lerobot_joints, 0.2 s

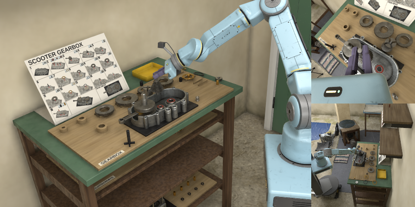R joints 76 48 66 112 21 -7 112, 617 -220 194, 86 14 -50, 16 -99 1, 11. Torso joints 491. Camera 289 1115 847, 21 -84 -50, -98 -20 -8
{"j1.pos": 76.4, "j2.pos": 48.3, "j3.pos": 66.4, "j4.pos": 112.3, "j5.pos": 20.9, "j6.pos": -7.2, "j7.pos": 112.1, "grip.pos": 15, "t1.pos": 491.5}

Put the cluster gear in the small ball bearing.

{"j1.pos": 77.0, "j2.pos": 52.4, "j3.pos": 65.6, "j4.pos": 114.4, "j5.pos": 14.6, "j6.pos": -11.1, "j7.pos": 116.3, "grip.pos": 9, "t1.pos": 491.2}
